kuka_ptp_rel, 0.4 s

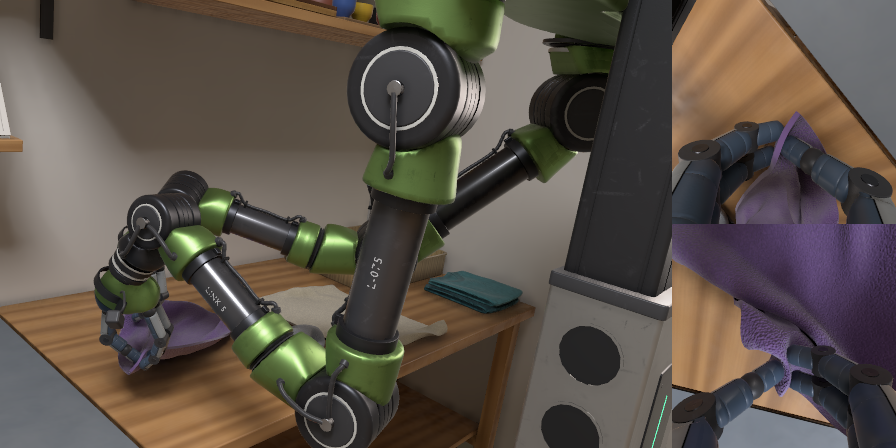R joints -43 39 65 -18 -65 -155, 606 218 89, 5 0 -100, -94 -34 -5, 1, tips 0 -9 142, 12 10 144, -12 10 144. L joints 15 -2 126 -6 -93 -151, 453 299 87, 0 -25 -97, 74 65 -17, 0, tips 0 6 142, 12 -9 145, -12 -12 146. Torso joints 588. Base. Camera -288 762 533, 63 -74 -23, -73 -67 13

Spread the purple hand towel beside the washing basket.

R: PTP_REL {A1 1.07, A2 -3.57, A3 8.57, A4 -1.53, A5 -2.86, A6 -0.55}
R: GRIP(0.0)
L: PTP_REL {A1 -2.45, A2 1.12, A3 1.71, A4 -1.04, A5 0.54, A6 -0.13}
